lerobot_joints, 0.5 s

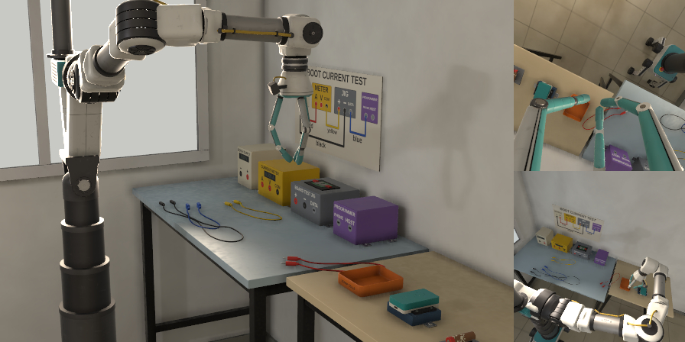R joints 0 113 -4 88 -67 86 87, 416 -549 343, 0 0 -100, 0 100 0, 17, tips 0 -26 199, 8 5 200, -8 5 200. Torso joints 419. Base. Camera -298 -2069 695, 37 90 -22, 93 -38 0
{"j1.pos": -0.4, "j2.pos": 112.5, "j3.pos": -4.3, "j4.pos": 88.2, "j5.pos": -67.5, "j6.pos": 85.7, "j7.pos": 86.8, "grip.pos": 9, "thumb_x.pos": 0.0, "thumb_y.pos": -26.3, "thumb_z.pos": 199.3, "index_x.pos": 7.6, "index_y.pos": 4.5, "index_z.pos": 199.6, "middle_x.pos": -7.6, "middle_y.pos": 4.5, "middle_z.pos": 199.6, "t1.pos": 419.0, "forward.pos": 0.0, "left.pos": 0.0, "turn_left.pos": 0.0}

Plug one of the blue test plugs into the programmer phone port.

{"j1.pos": 2.3, "j2.pos": 112.8, "j3.pos": -7.0, "j4.pos": 89.4, "j5.pos": -67.3, "j6.pos": 84.5, "j7.pos": 86.7, "grip.pos": 9, "thumb_x.pos": 0.0, "thumb_y.pos": -26.3, "thumb_z.pos": 199.3, "index_x.pos": 7.9, "index_y.pos": 4.7, "index_z.pos": 199.8, "middle_x.pos": -7.9, "middle_y.pos": 4.7, "middle_z.pos": 199.8, "t1.pos": 370.7, "forward.pos": 0.0, "left.pos": 0.0, "turn_left.pos": 0.0}
